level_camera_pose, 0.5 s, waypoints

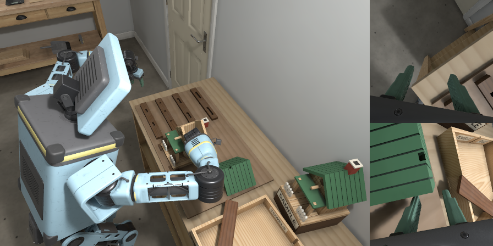R 148 996 603, 52 67 -52, 26 -71 -66, 38. L -296 979 1255, 7 98 20, 92 1 -40, 59. Base. Camera 1923, 0 73 68, 100 0 0
R537749401552567448526429434038 L426745564507598520592501460059 B500500500

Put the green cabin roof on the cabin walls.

R544756395552568448527429435032 L426745564507598520591501460059
